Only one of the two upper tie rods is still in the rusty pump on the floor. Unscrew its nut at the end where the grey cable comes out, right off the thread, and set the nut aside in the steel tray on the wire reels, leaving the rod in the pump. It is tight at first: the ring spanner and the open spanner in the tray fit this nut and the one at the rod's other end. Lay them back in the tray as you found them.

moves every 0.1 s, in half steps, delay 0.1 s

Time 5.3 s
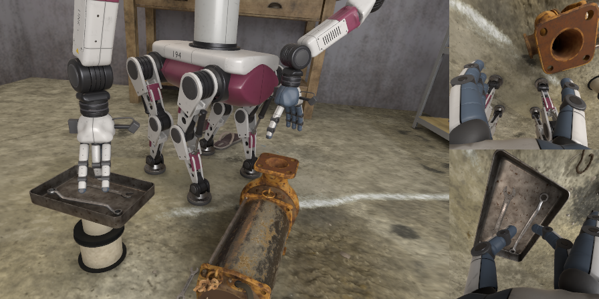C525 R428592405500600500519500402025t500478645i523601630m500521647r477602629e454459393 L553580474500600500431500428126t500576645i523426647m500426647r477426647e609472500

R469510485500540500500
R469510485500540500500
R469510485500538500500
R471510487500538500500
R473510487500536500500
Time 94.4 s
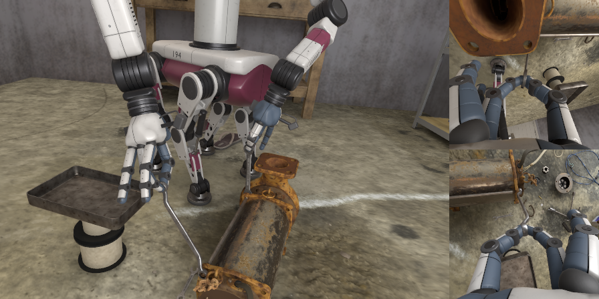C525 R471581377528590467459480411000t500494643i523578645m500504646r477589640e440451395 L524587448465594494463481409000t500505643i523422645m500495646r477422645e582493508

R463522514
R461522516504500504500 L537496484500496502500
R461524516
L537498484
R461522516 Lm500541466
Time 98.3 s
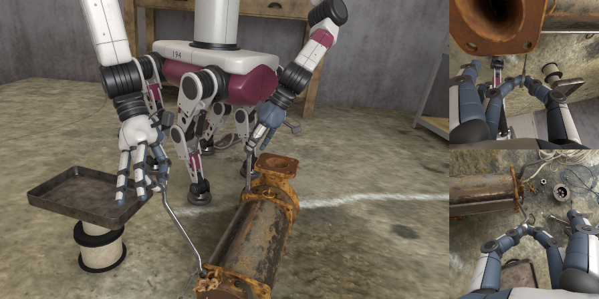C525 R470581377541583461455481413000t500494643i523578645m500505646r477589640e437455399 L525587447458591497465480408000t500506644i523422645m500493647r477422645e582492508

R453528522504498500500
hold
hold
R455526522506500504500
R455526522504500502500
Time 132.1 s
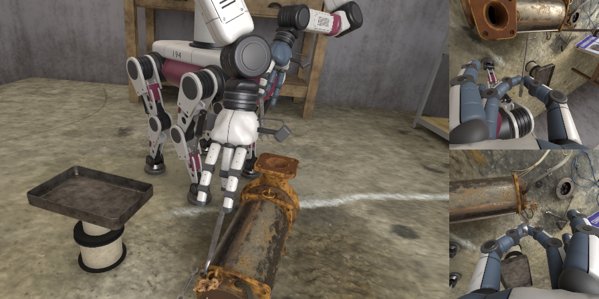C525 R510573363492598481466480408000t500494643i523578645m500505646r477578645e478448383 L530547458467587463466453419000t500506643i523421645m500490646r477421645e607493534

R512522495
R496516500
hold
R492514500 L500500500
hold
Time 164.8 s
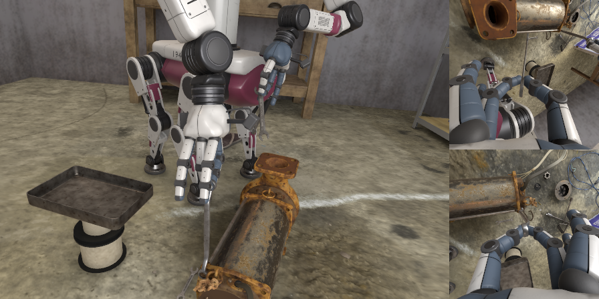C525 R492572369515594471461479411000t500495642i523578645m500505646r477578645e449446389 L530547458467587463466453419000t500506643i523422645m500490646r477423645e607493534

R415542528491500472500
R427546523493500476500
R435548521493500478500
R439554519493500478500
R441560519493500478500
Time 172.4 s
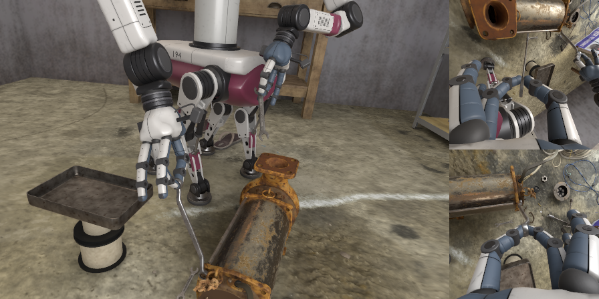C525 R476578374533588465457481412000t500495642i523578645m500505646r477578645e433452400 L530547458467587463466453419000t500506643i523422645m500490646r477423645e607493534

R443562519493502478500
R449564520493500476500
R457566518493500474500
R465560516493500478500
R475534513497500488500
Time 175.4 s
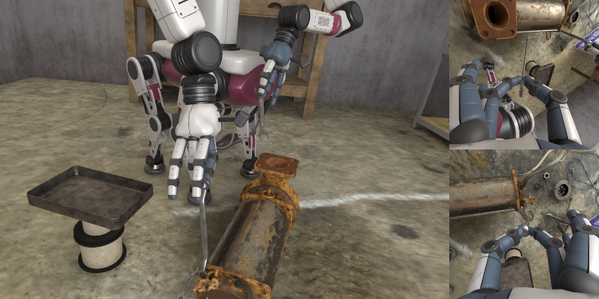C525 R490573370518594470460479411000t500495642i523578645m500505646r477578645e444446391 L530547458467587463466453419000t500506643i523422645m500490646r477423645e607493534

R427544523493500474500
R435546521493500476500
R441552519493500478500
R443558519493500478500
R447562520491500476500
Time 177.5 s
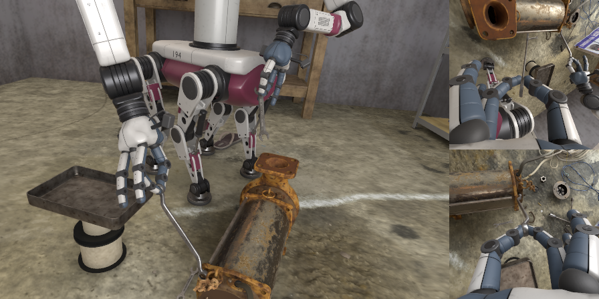C525 R473580376535587464456481412000t500495643i523578645m500505646r477578645e434451399 L530547458467587463466453419000t500506643i523422645m500490646r477423645e607493534

R571466475509500522500e554466450
R575474473511498525500
R583478470511498527500
R594484468513498529500
R604494463514500533500e650488453
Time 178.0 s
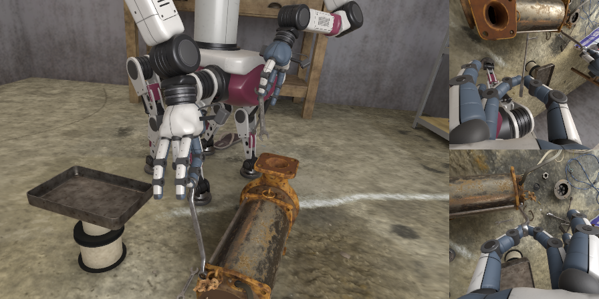C525 R492572369513595472461479410000t500495643i523578645m500505646r477578645e455444386 L530547458468587463466453419000t500506643i523422645m500490646r477423645e607493534

R608502459514500535500e670496466
R596510462513500531500
R571514473509500522500
R537518490
R498516502498500498500
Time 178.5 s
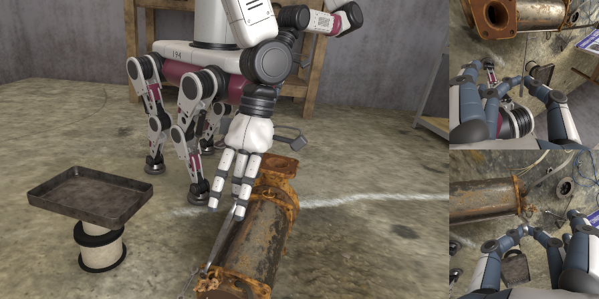C525 R513574361488598482466479408000t500495643i523578645m500505646r477578645e487446382 L530547458467587463466453419000t500506643i523422645m500490646r477423645e607493534

R459506514495500486500
R429502525493500476500
R402506535490500467500
R392514541488500463500
R394526539490500465500
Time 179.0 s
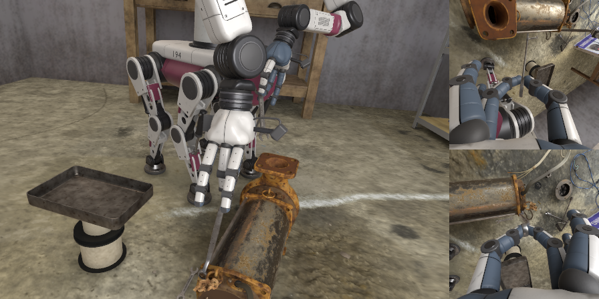C525 R503572365502597476464479409000t500495643i523578645m500505646r477578645e469443382 L530547458467587463466453419000t500506643i523422645m500490646r477423645e607493534

R402536531492500468500
R413544528491500472500
R423550522493500476500
R435550521493500476500
R441558519493500476500
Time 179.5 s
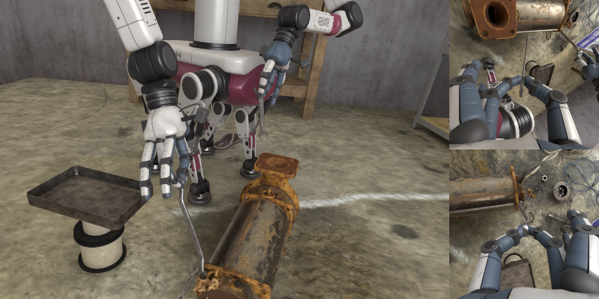C525 R480576373529590466458480412000t500495642i523578645m500505646r477578645e438449396 L530547458467587463466453419000t500506643i523422645m500490646r477423645e607493534

R443564519493500476500
R449568520493500474500e510578541
R457570518493500474500
R467568516493500476500
R479546513497500484500
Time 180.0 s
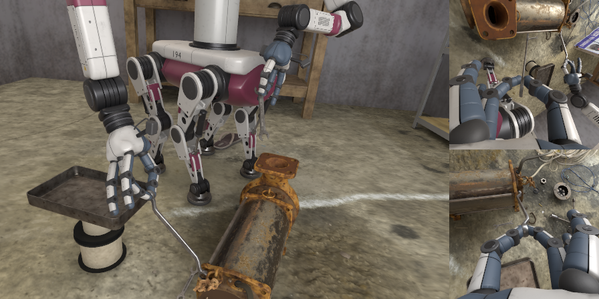C525 R462590379550576458453483413000t500495643i523578645m500505645r477578645e436469410 L530547458467587463466453419000t500506643i523422645m500490646r477423645e607493534

R492516508
R510484496504500508500
R531460489507500520500
R549444480509500524500
R559442479511500527500
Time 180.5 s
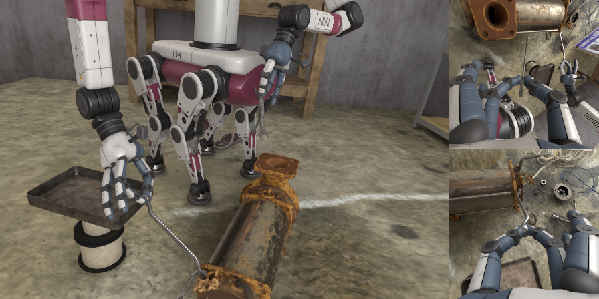C525 R462590379549576458453483413000t500495643i523578645m500505646r477578645e435466408 L530547458468587463466453419000t500506643i523422645m500490646r477423645e607493534

R565444477513500527500
R571452477513498525500
R571460477511498523500
R573466477509500522500
R577472474511500525500
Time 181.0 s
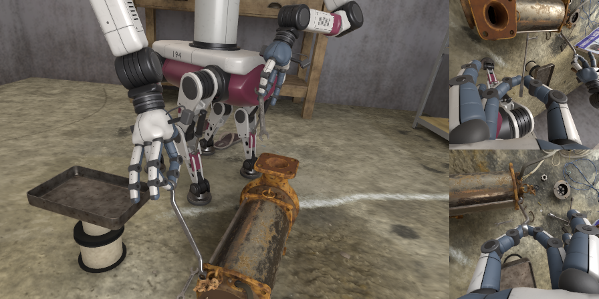C525 R480576373527590467458480412000t500495643i523578645m500505646r477578645e439448395 L530547458468587463466453419000t500506643i523422645m500490646r477423645e607493534

R583478470513498527500
R594484466513498529500
R604494463512500533500
R606502461514500535500
R594510462513500531500
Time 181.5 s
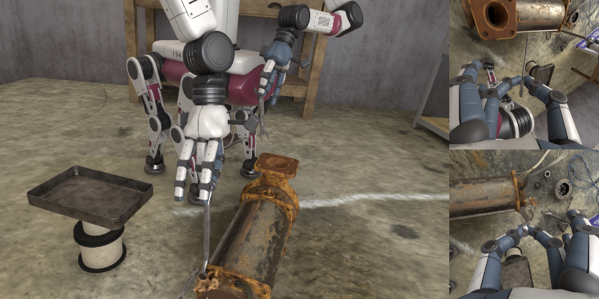C525 R502572365502597477463479409000t500494643i523578645m500505645r477578645e471444382 L530547458468587463466453419000t500506643i523422645m500490646r477423645e607493534

R569514473509500522500
R535518488
R498514502500500498500
R457504514495500486500
R427500525491500478500
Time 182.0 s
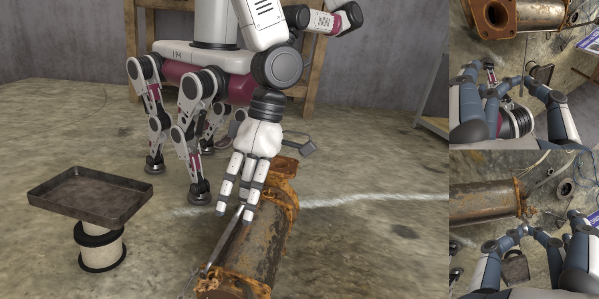C525 R513574361490598481466479408000t500495643i523578645m500505645r477578645e483445382 L530547458467587463466453419000t500506643i523422645m500490646r477423645e607493534

R402506535490500467500e347502513
R392514541490500463500e328518536
R390526537490500465500
R400534531489500469500
R413544528491500472500
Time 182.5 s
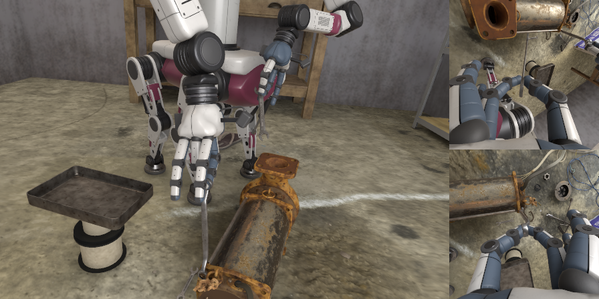C525 R493572369515595471461479410000t500495642i523578645m500505645r477578645e451445388 L530547458467587463466453419000t500506643i523422645m500490646r477423645e607493534

R427548523493500474500
R433552523493500476500
R439558521493500476500
R443564519493500476500e494566540
R449566520493500476500e514576535
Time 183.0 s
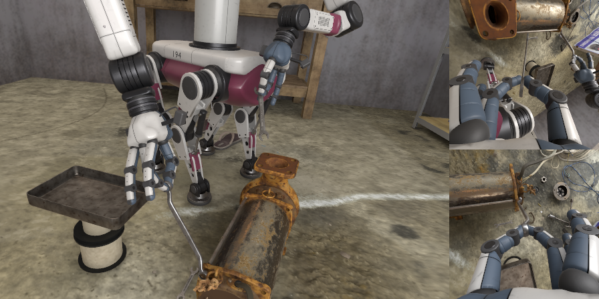C525 R471582376539584462456481412000t500495642i523578645m500505645r477578645e433457403 L530547458467587463466453419000t500506643i523422645m500490646r477423645e607493534

R457568518493500474500
R465568516493500476500
R477546513497500484500
R492516508
R512482497504500508500
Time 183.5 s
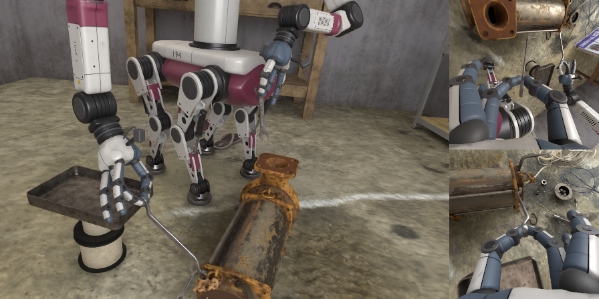C525 R460594381554572457452484413000t500495643i523578645m500505645r477578645e437473412 L530547458467587463466453419000t500506643i523422645m500490646r477423645e607493534

R531458487507500518500
R547446480509500524500
R557444479511500527500
R565444479511500527500
R569452477511498525500
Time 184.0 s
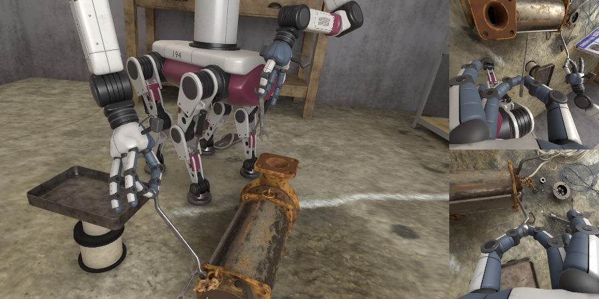C525 R469583377539584461455481413000t500495643i523578645m500505646r477578645e433454401 L530547458467587463466453419000t500506643i523422645m500490646r477423645e607493534

R569460477511498523500
R571464477511498523500
R577470474511500525500
R583476470511500527500
R590484468513498529500
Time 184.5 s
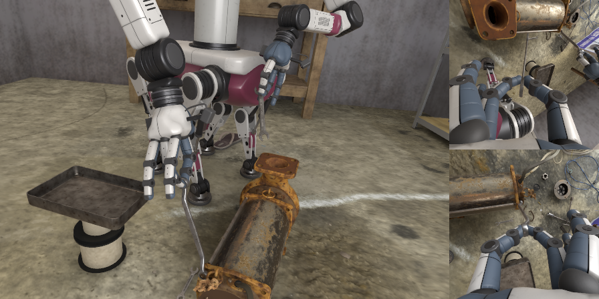C525 R485574371521593469459480411000t500495643i523578645m500505646r477578645e442447392 L530547458468587463466453419000t500506643i523422645m500490646r477423645e607493534

R600494463512498533500
R606502459512500535500
R596508462512500533500
R573510471509500524500
R541506484
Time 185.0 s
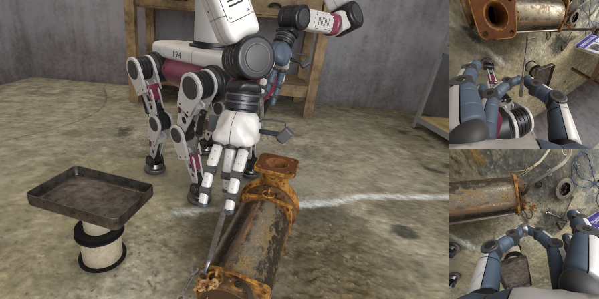C525 R511573362491598481466479408000t500495643i523578645m500505645r477578645e484445382 L530547458467587463466453419000t500506643i523422645m500490646r477423645e607493534

hold
R502498498
hold
R502498498
R500504500500500498500
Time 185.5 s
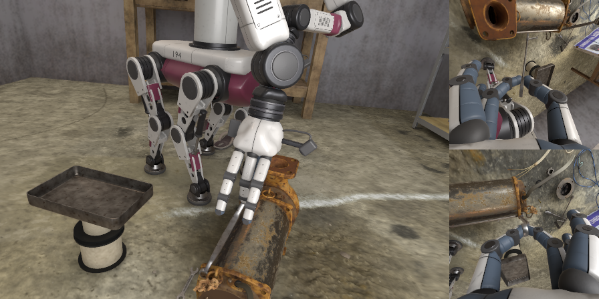C525 R514574361488598482466479408000t500495643i523578645m500505646r477578645e486446382 L530547458467587463466453419000t500506643i523422645m500490646r477423645e607493534

R496514500
R474512507496500492500
R443502517493500484500
R413502530491500474500e372492502
R394508539490500465500e337508522
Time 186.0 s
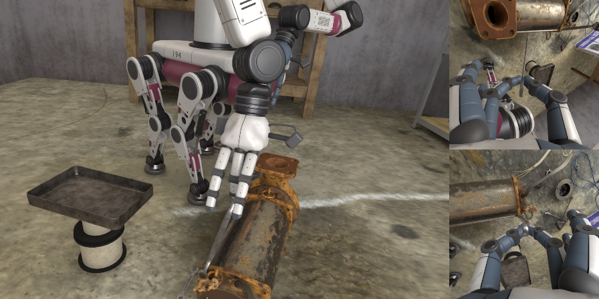C525 R506572364499597478464479409000t500495642i523578645m500505645r477578645e472444382 L530547458467587463466453419000t500506643i523422645m500490646r477423645e607493534

R388520539488500465500e340520543
R396532535490500467500
R404540532491500472500
R417548526493500474500
R429552523493500476500
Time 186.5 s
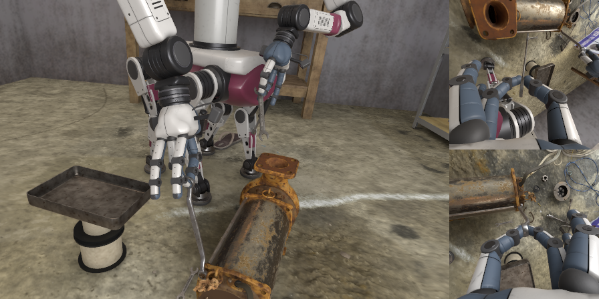C525 R482575373527590467458480411000t500495642i523578645m500505645r477578645e439448395 L530547458467587463466453419000t500506643i523422645m500490646r477423645e607493534

R437554521493500478500
R441560517493500478500
R445566517493500476500e500570540
R453568518493500474500e518580537
R461568516493500474500e528592545
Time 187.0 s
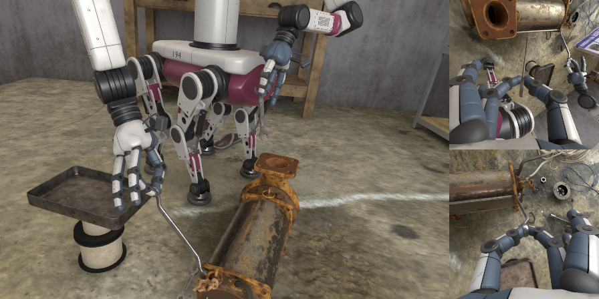C525 R466586378544581461455482413000t500495642i523578645m500505645r477578645e432458404 L530547458467587463466453419000t500506643i523422645m500490646r477423645e607493534

R469564515493500478500
R481538511497500488500
R498506504500500500500
R518476493503502512500
R537454486507500520500
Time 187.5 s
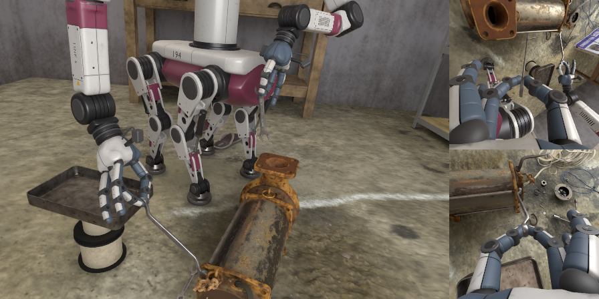C525 R460593380553573457453484413000t500495643i523578645m500505645r477578645e436472413 L530547458468587463466453419000t500506643i523422645m500490646r477423645e607493534

R551446480511500527500
R559446479511500527500
R565450477511500525500
R567456477511498523500
R569462477511498523500
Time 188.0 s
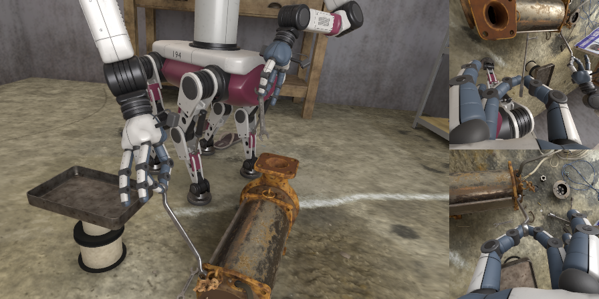C525 R473580375534587464456481412000t500495642i523578645m500505646r477578645e433454402 L530547458467587463466453419000t500506643i523422645m500490646r477423645e607493534

R569468477509500522500
R575474473509500524500
R583478470511498527500
R594486466513498529500
R602496461514500533500
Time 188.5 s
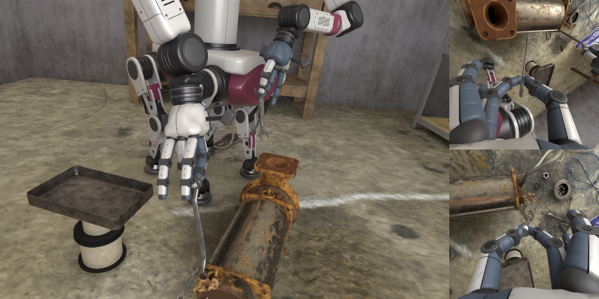C525 R492572369514595472461480410000t500495643i523578645m500505645r477578645e447446390 L530547458468587463466453419000t500506643i523422645m500490646r477423645e607493534

R604504461514500535500
R594510462510500533500
R569514473509500522500
R535518490506500510500
R496516502500498498500
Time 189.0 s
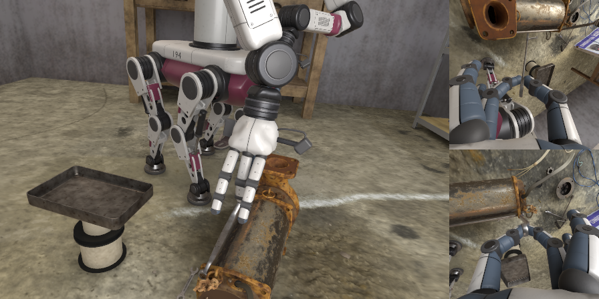C525 R513574360489598483466480408000t500495643i523578645m500505645r477578645e483446382 L530547458467587463466453419000t500506643i523422645m500490646r477423645e607493534

R457506514495498488500
R425500525491500478500e394490499
R400506535490502467500e349500515
R390514539490502463500
R392526537490500465500
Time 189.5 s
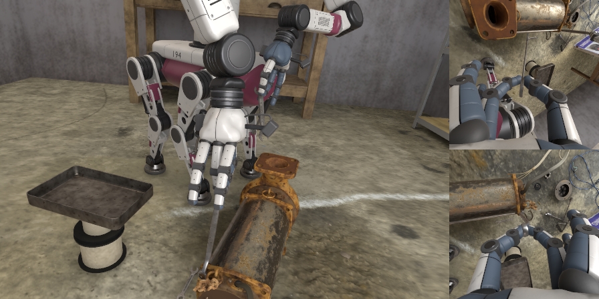C525 R500572366506597475462479410000t500495642i523578645m500505645r477578645e466445383 L530547458467587463466453419000t500506643i523422645m500490646r477423645e607493534

R402536531489500469500
R415544528491500474500
R427548525493500476500
R435550521493500476500
R439556519493500478500
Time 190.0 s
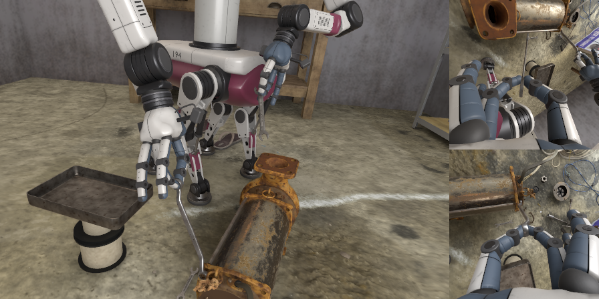C525 R478577374531589465457480412000t500495642i523578645m500505645r477578645e437449397 L530547458467587463466453419000t500506643i523422645m500490646r477423645e607493534

R443564519493500478500
R449566520493500476500e508574538
R457568518493500474500
R465568514493500476500
R475552515495500482500
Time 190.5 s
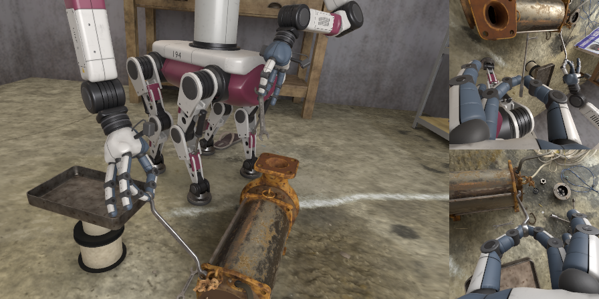C525 R462590379549577459453483413000t500495642i523578645m500505645r477578645e433464408 L530547458467587463466453419000t500506643i523422645m500490646r477423645e607493534

R488522509
R506490498502500506500
R527464489507500518500
R545448482511500525500
R557444479511500527500
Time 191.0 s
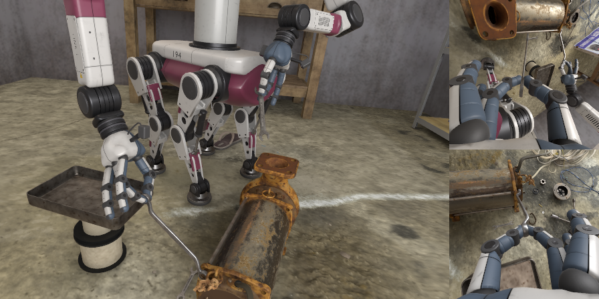C525 R463589379548577458453483413000t500495643i523578645m500505645r477578645e434467409 L530547458468587463466453419000t500506643i523422645m500490646r477423645e607493534

R565444477511498527500
R569452477511498525500
R569460477511500523500e534458456
R569466477509500520500
R573472473509500522500
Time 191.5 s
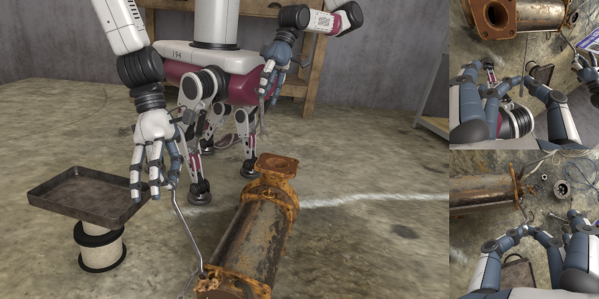C525 R479576373528590466457481412000t500495643i523578645m500505646r477578645e435450398 L530547458468587463466453419000t500506643i523422645m500490646r477423645e607493534

R579478474511498527500
R587482470513498529500
R598492465512498533500
R606500459514500535500
R598508459512500533500
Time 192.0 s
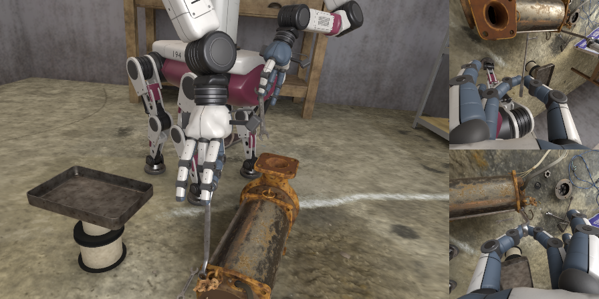C525 R500572366504597476463479409000t500495643i523578645m500505645r477578645e459444385 L530547458468587463466453419000t500506643i523422645m500490646r477423645e607493534

R582512466509500526500
R547516482505500516500
R514518495502500504500
R472508507496500492500
R439502519493500480500
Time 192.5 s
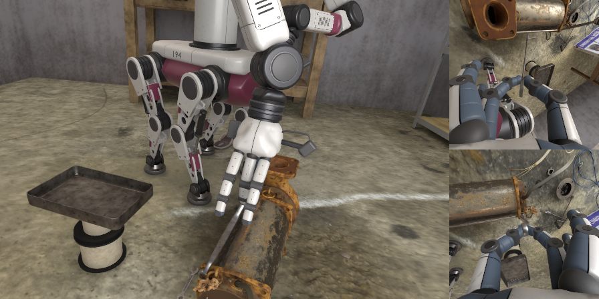C525 R512574361490598481466479408000t500495643i523578645m500505645r477578645e485445382 L530547458467587463466453419000t500506643i523422645m500490646r477423645e607493534

R408502532491500472500e360496503
R392510539490500465500
R390522537488500463500
R398532533490502467500
R407540530491502472500
